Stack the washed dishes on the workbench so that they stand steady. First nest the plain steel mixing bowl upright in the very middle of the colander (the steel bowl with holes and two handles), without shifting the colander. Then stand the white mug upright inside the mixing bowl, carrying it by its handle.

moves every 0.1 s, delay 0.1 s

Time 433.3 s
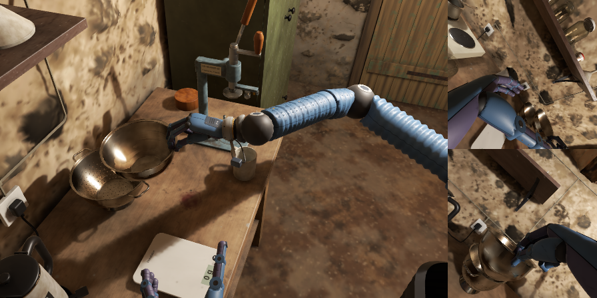C543 R469680444430571512430429511003t514535644i523552642m506553642r491536558e620689509 L487646333475493597592467522116t515527639i523389642m506389642r489389637e545757251

R451499511e471503475
R457504510e474506477
R466510509i497481490e479510481
R478513507e484512486
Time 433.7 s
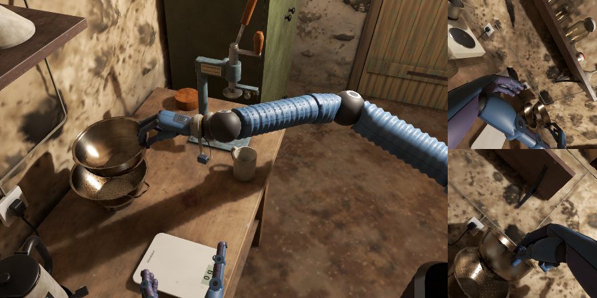C543 R449682449430571512430429512003t514535644i523552642m506553642r491536558e609689500 L487646333475493597592467522116t515527639i523389642m506389642r489389637e545757251

R489511504e491511492
R496507502
R499503501
hold
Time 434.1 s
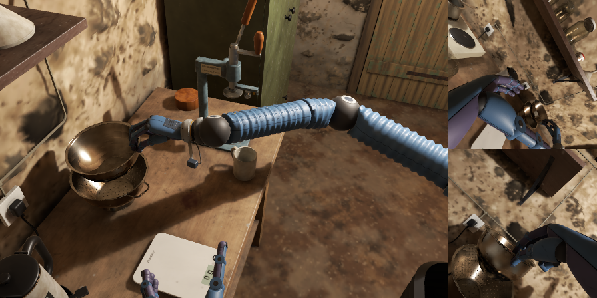C543 R443687450430570512431429512003t514534644i525551642m506553642r491536558e606691497 L487646333475493597592467522116t515527639i523389642m506389642r489389637e544757251

hold
Rt507539492
hold
hold
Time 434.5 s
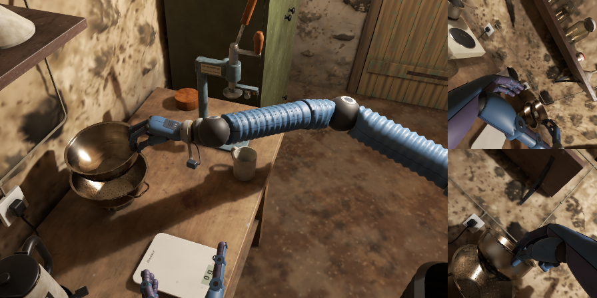C543 R443687450430570512431429512003t514534644i525551642m506553642r491536558e605692497 L487646333475493597592467522116t515527639i523389642m506389642r489389637e545757251

hold
hold
R502497502t508540490
hold
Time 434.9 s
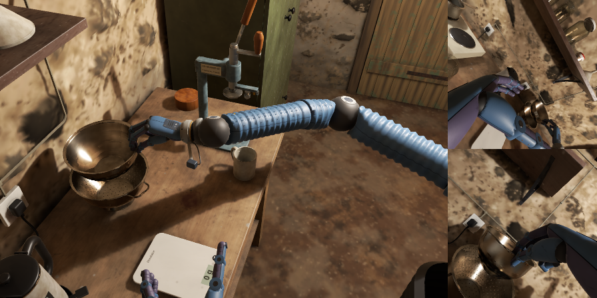C543 R443687450430570512431429512003t515534645i525551642m506553642r491536558e605692497 L487646333475493597592467522116t515527639i523389642m506389642r489389637e545757251

hold
hold
hold
R502506502499500502500
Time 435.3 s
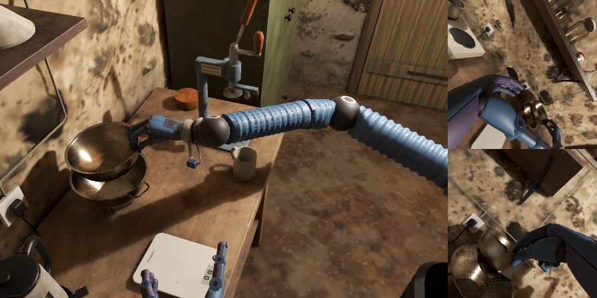C543 R443687451430570512431429512003t515534644i525551642m506552642r491536558e605692497 L487646333475493597592467522116t515527639i523389642m506389642r489389637e545757251

R501515503498500503500
R501524505497500503500
R501525505497500503500e500524501
R501520504498500503500e500519500
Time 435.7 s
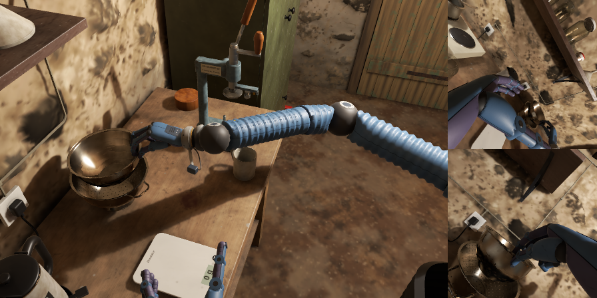C543 R443695452428569510433427514003t515533644i525551642m506552642r491536558e606698498 L487646333475493597592467522116t515527639i523389642m506389642r489389637e545757251

R501512503499500503500
R501505502499500502500i494481490m499481488
R502502501
R501500501
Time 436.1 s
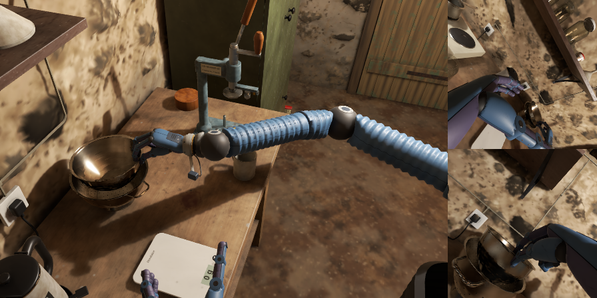C543 R443701452427567509434426515003t516533644i522552642m501551642r491536558e607703499 L487646333475493597592467522116t515527639i523389642m506389642r489389637e545757251

hold
R502498501t503540491i498479489m505486490
Rt502540491
R502497500500501501500
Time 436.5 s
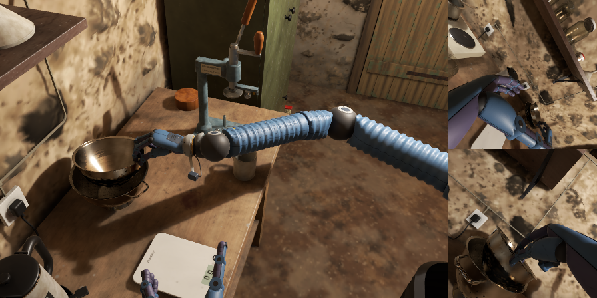C543 R443701452427567508434426515002t519534644i522552642m504549640r491536558e607704499 L487646333475493597592467522116t515527639i523389642m506389642r489389637e545757251

R501498498502501501500t499539492m500486491
R500500496504500501500
R500500495505500501500
R501500495506500501500
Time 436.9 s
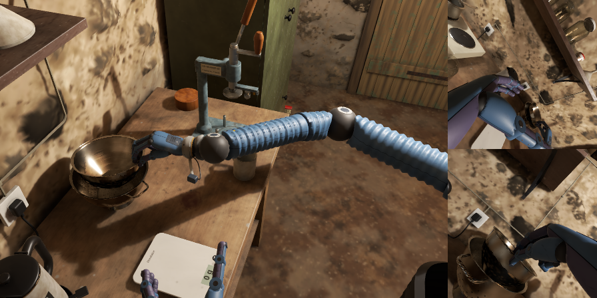C543 R442702452427567511434426514002t519534644i523552642m507549641r491536558e606704498 L487646333475493597592467522116t515527639i523389642m506389642r489389637e545757251

R501500494506500500500
R501500495505500500500
R500500494505500501500t500539491
R500500494506500501500
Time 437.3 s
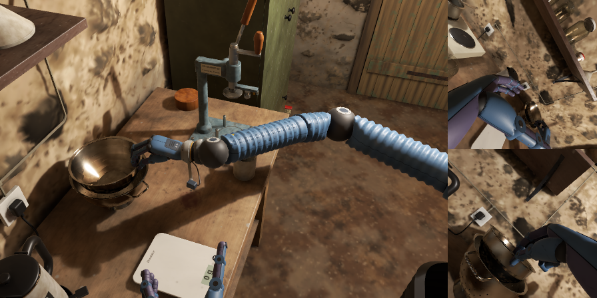C543 R442703449427567517434426507002t517534644i523551642m508551641r491536558e605703497 L487646333475493597592467522116t515527639i523389642m506389642r489389637e545757251

R500501494506500501500
R501500495505500501500
R501500495504500501500
R501499496504500501500e495497495
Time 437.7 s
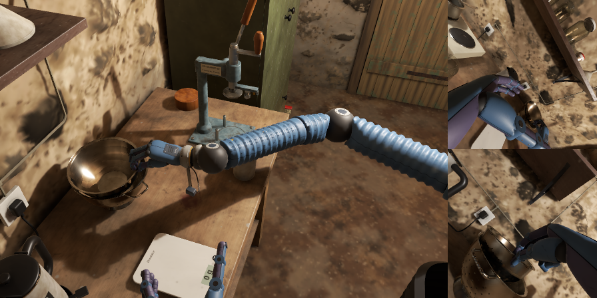C543 R441704447427565522434425502002t515534644i523551642m508551641r491536558e604703495 L487646333475493597592467522116t515527639i523389642m506389642r489389637e545757251

R501499498e496497496
R501498499e497500497
R501499500500499500500e497503497
Re497503497
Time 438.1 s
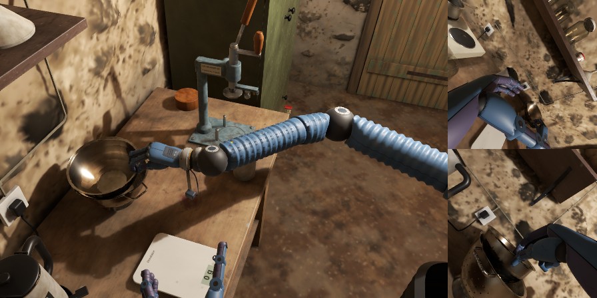C543 R441705446427564524434425500002t515534644i523551642m508551641r491536558e603701495 L487646333475493597592467522116t515527639i523389642m506389642r489389637e545757251

hold
hold
hold
hold
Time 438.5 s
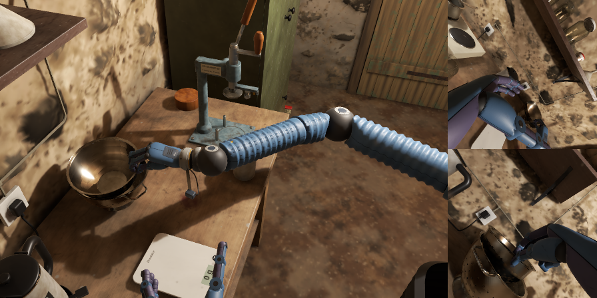C543 R441705446427565524434425499002t515534644i523551642m508551641r491536558e603701495 L487646333475493597592467522116t515527639i523389642m506389642r489389637e545757251

R502499501499501501500
R503500501497502501500
R503502501496503501500
R502502501497503501500
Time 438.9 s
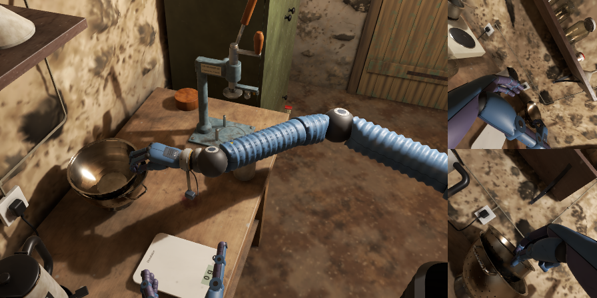C543 R441706446428565523434425503002t515534644i523551642m508551641r491536558e603702495 L487646333475493597592467522116t515527639i523389642m506389642r489389637e545757251

R502502501497503501500
R503501501496503501500
R503502501496503500500
R502501501497503500500
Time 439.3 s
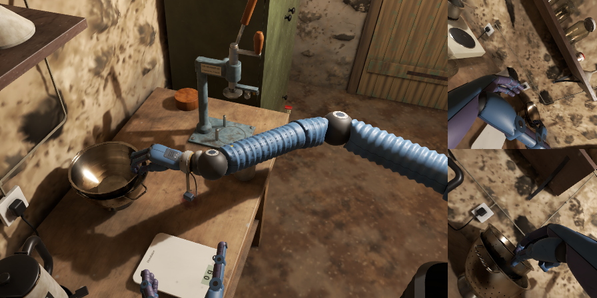C543 R442707447428566523435425511002t515534644i523551642m508551641r491536558e602705494 L487646333475493597592467522116t515527639i523389642m506389642r489389637e545757251

R502501501497503501500
R502501501497503501500
hold
hold
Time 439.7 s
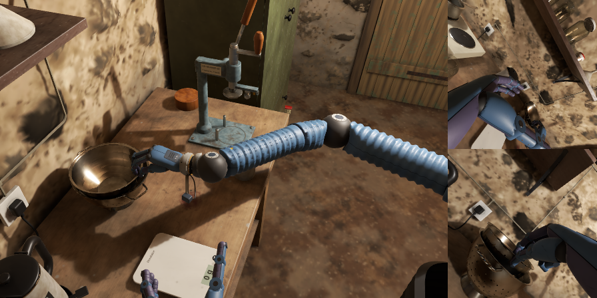C543 R442709447429567523435426517002t515534644i523551642m508551641r491536558e602707493 L487646333475493597592467522116t515527639i523389642m506389642r489389637e545757251

hold
R503498502
R504499504
R504499505500501500500
R504498505
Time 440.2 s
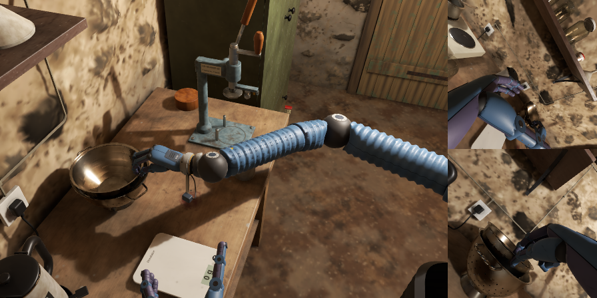C543 R442709447429567523435426517002t515534644i523551642m508551641r491536558e602708494 L487646333475493597592467522116t515527639i523389642m506389642r489389637e545757251

R503498503500500500500t504539491
R502498502
hold
hold
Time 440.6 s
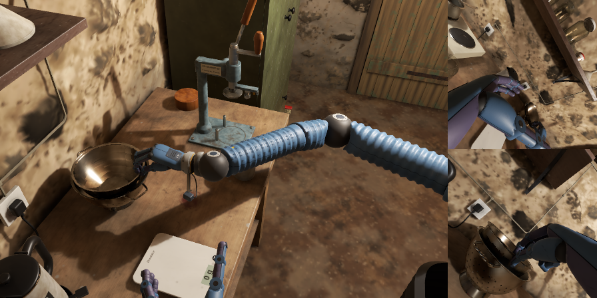C543 R443709448429567523435426517002t515534644i523551642m508551641r491536558e603708494 L487646333475493597592467522116t515527639i523389642m506389642r489389637e545757251

R502498501500500499500t501520498i498490495m498492496
R502497501t500499500i500499500m500499500
R503496500500500499500i500501500m501500500
R504495500499500498500m501500500
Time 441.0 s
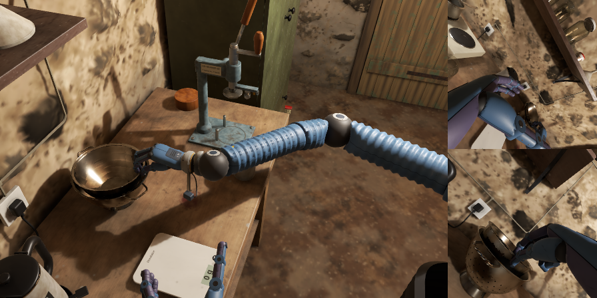C543 R443709449430568523434427517004t516533644i523551642m507552642r491536558e603707494 L487646333475493597592467522116t515527639i523389642m506389642r489389637e545757251

R506493500499500496500t499500500i500500499m500501499
R508491499499500495500t500499500i500500499
R511490498499500494500t500496500i499503499m500504499e499486500
R512490498498500493500m500503500
